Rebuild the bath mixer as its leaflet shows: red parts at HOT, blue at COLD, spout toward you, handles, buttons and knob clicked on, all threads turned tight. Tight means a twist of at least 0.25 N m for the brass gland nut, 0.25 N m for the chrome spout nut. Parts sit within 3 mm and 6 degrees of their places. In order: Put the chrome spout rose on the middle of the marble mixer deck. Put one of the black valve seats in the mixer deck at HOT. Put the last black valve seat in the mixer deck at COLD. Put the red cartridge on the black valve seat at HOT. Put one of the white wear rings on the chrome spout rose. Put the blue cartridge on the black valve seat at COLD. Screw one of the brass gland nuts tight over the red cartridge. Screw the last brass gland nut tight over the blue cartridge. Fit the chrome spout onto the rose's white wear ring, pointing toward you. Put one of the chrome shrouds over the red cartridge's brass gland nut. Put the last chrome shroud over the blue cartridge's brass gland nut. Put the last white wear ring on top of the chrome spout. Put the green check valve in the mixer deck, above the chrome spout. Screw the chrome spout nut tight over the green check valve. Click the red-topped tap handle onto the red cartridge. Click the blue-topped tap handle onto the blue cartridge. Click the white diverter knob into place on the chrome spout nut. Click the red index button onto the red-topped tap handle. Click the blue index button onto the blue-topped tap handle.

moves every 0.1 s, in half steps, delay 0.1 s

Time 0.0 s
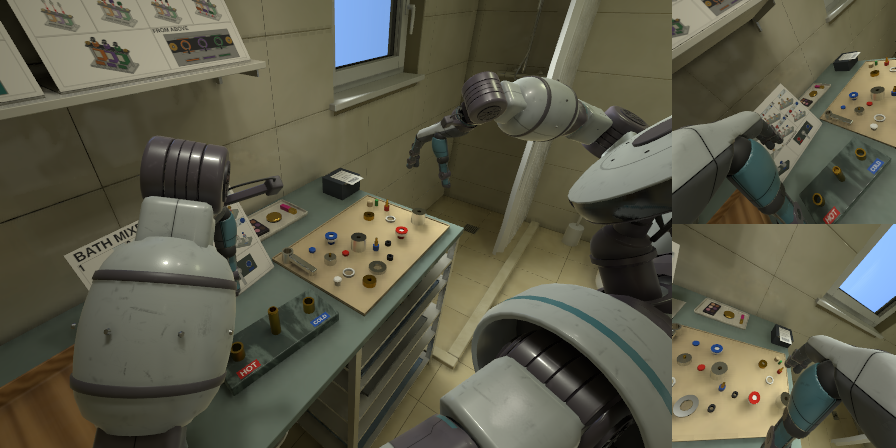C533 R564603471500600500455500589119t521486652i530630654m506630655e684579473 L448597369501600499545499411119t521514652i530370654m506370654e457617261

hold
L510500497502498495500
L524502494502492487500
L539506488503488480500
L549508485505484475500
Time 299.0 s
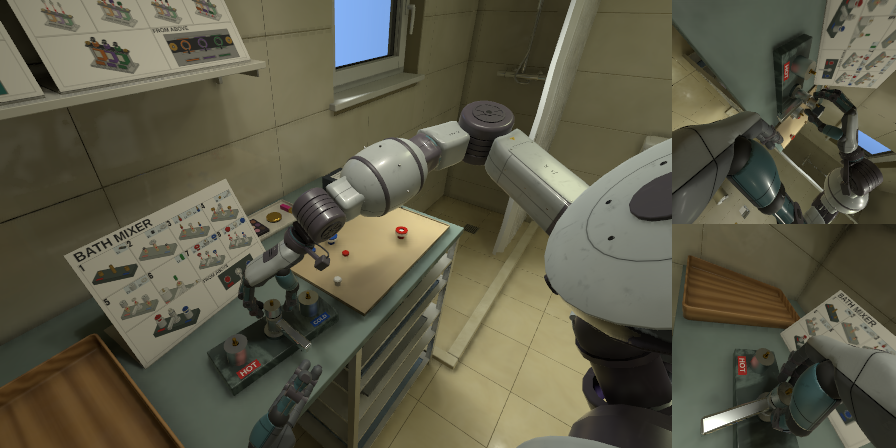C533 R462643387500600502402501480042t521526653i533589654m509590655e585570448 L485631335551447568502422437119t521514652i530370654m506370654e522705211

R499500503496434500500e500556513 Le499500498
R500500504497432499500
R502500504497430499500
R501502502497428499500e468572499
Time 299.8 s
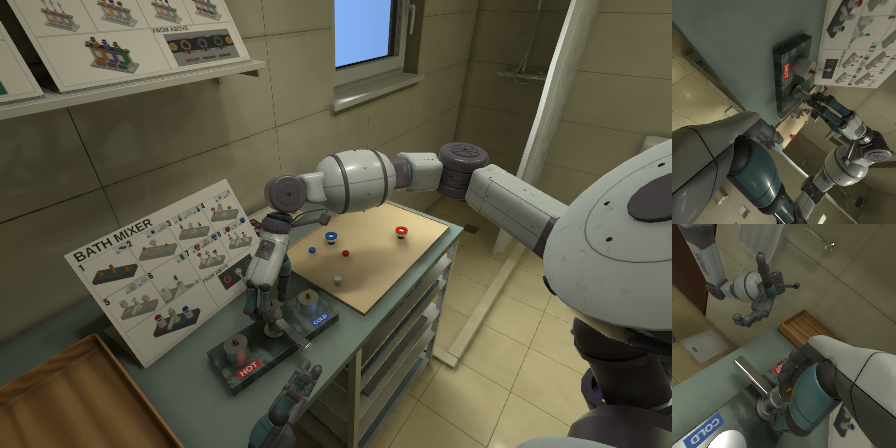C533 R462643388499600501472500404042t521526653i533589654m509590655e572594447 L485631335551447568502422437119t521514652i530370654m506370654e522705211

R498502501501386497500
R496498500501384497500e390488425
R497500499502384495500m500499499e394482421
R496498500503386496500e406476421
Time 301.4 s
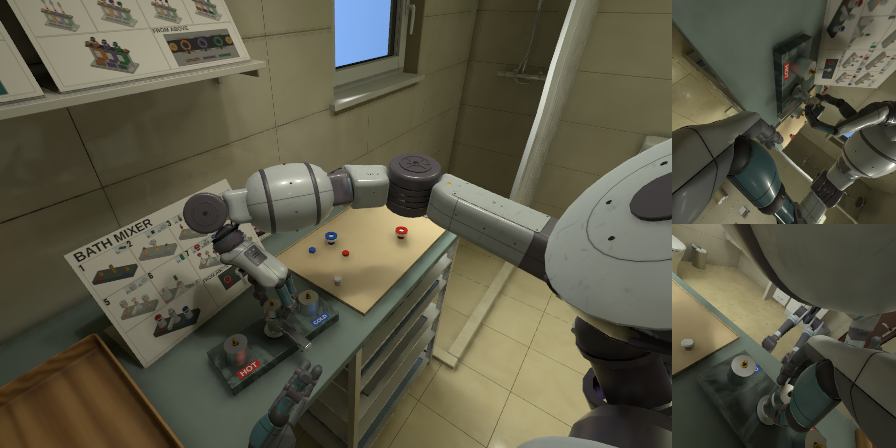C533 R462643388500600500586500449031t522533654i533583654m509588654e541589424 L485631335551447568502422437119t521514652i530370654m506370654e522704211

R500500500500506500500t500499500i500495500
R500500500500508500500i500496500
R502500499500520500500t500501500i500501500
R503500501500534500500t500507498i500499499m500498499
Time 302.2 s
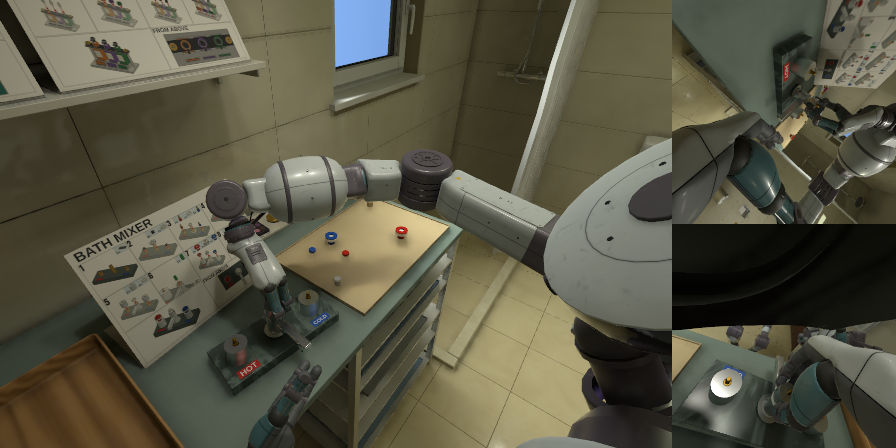C533 R462644388501600501535501406028t521535653i534581654m509588654e555590436 L485631335551447568502422437119t521514652i530370654m506370654e522705211

R502500499499620503500t502513497i499492498
R501500497499616503500t502515496m500492498e608464558
R499500498497606504500i498491498
R497500499497594504500m499492498e578440526 Le503500501
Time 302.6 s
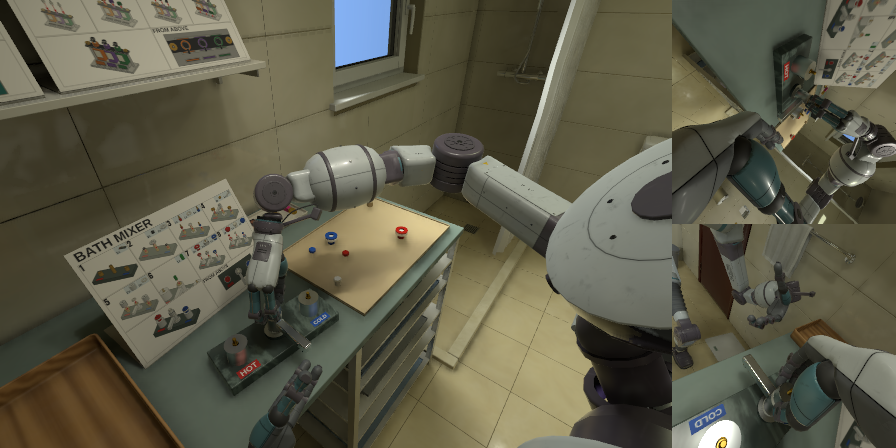C533 R463644387502600501456502410028t522536653i534580654m509587654e575582447 L485631335551447568503422437119t521514652i530370654m506370654e522704211

R498500501498584505500
R498500501500576504500e546412498
R496500502499568503500
R496500502501562502500
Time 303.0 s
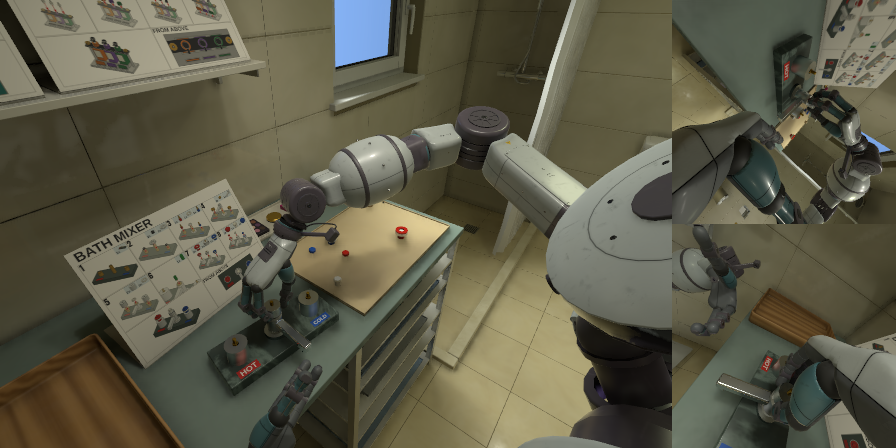C533 R463644386501600500416501446027t523535653i534580655m509586654e584566447 L485631335551447568502422437119t521514652i530370654m506370654e522705211

R497500504501558502500e504396461
R497500504501556502500e496408459
R497500504503556501500e493450474
R496502505503556501500t499516496e494498497
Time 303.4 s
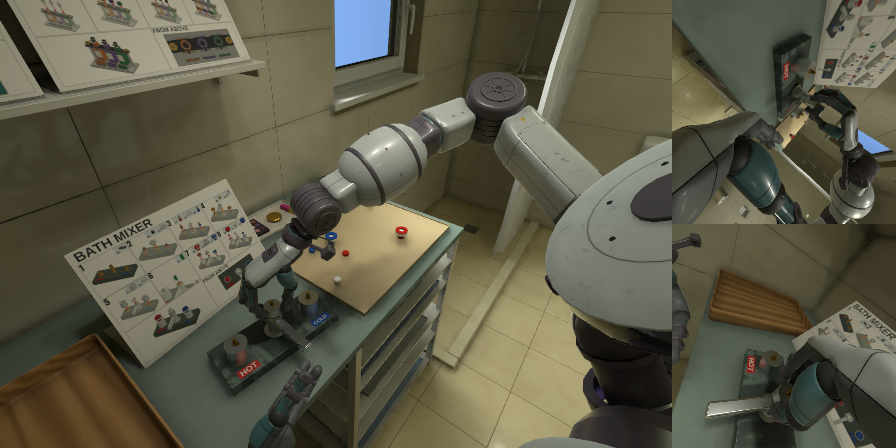C533 R462644386501600499401501483027t523535653i534580655m508586654e584551440 L485631334551447567502422437119t521514652i530370654m506370654e522705211

R496502505503556501500e489528508
R497500504503560501500e483548514
R496502505503574501500e464550505
R496502505503590501500
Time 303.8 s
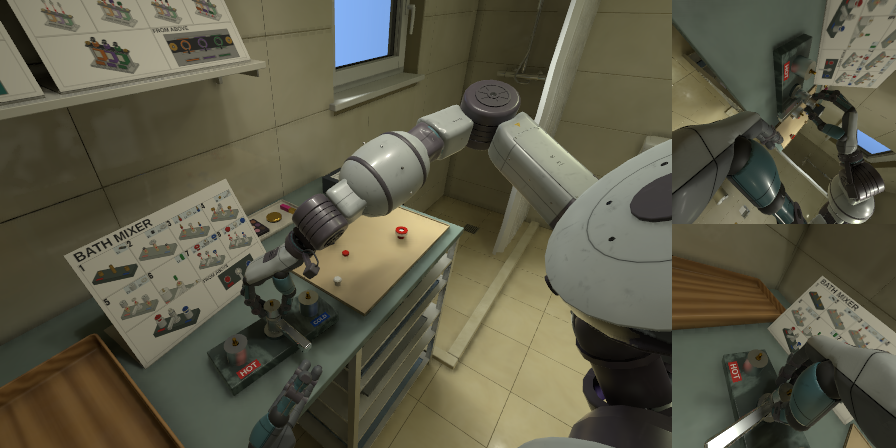C533 R462644386500600499404501527027t523535653i534580655m508586654e580559442 L485631335551447568502422437119t521514652i530370654m506370654e522705211

R496500505504606500500t498516496
R496502505504616498500e401472430
R497502506504620498500
R497500506505622497500e394488416
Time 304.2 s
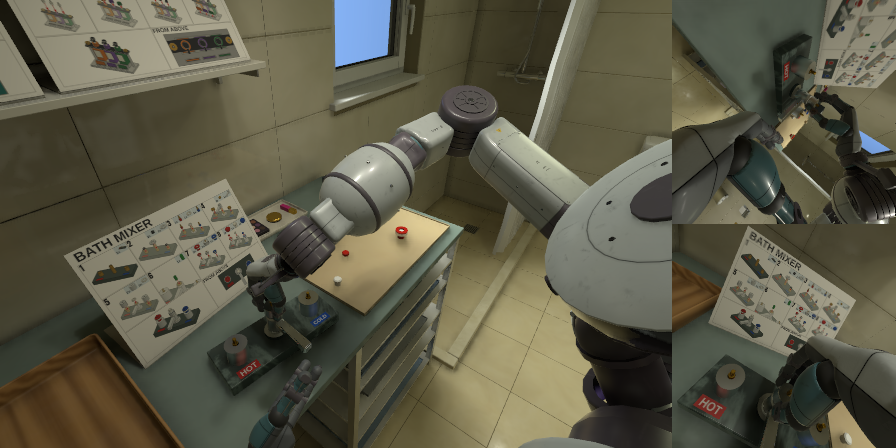C533 R461644386499600498450501587027t522534654i534579654m508585654e562556432 L485631335551447567502422437119t521514652i530370654m506370654e522705211

R499500507504622495500e399500418
R499500507504622495500e410498417
R501500506503622496500e422508426
R503500505503622496500t499518495i499494498m501495498
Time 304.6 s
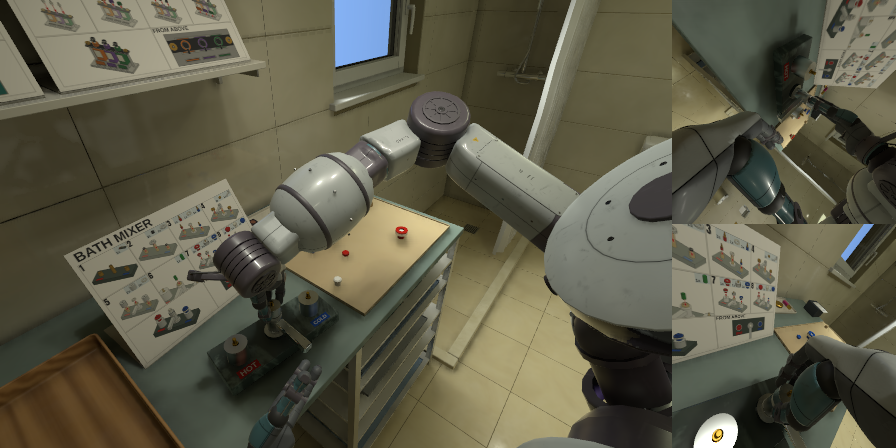C533 R460644387498600499544501590027t521534654i534578654m508585654e545557417 L485631335551447567502422437119t521514652i530370654m506370654e522705211

R503500505503592496500
R504500503502546495500e475514479
hold
hold
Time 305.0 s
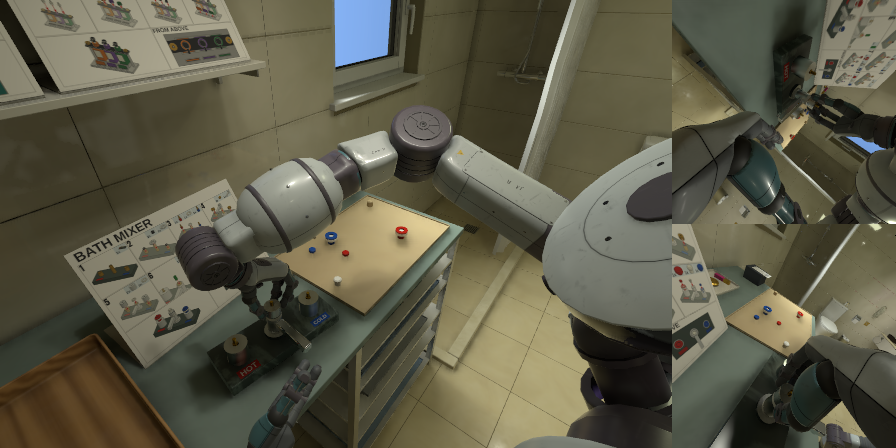C533 R460644387499600500570500572028t520534653i534578654m509586654e539561413 L485631335551447568502422437119t521514652i530370654m506370654e522705211

Rt502517495i499495498
R504500503499496498500t501508498i499497499m500497499e504490498
R505500502499492498500t499500500i500499500m500501500e502480492
R504498500500488500500t500499500i500501500e507472492
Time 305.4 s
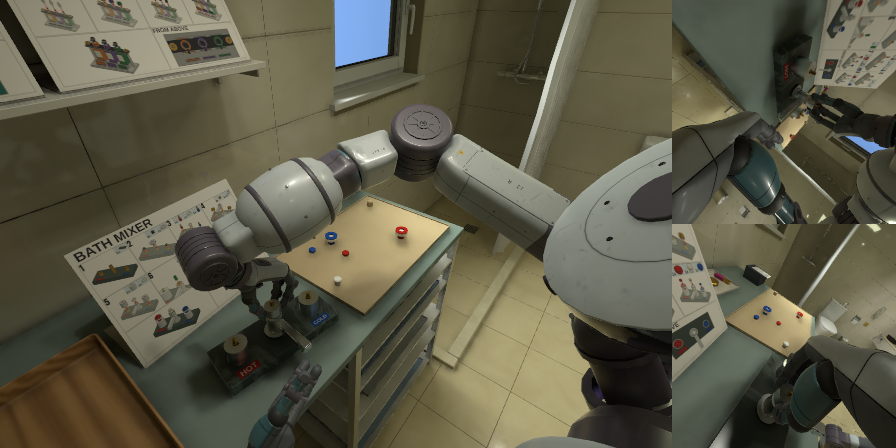C533 R461644388500600500568500573029t520532653i534578654m509586654e539559412 L485631335551447568502422437119t521514652i530370654m506370654e522705211

R504500500500482500500e507472492
R502500499499462498500t500501500i500502500m500502500
R501500497499438498500t499500500i500502500m500502500
R503500496499410498500t499496499i500506500m500506500
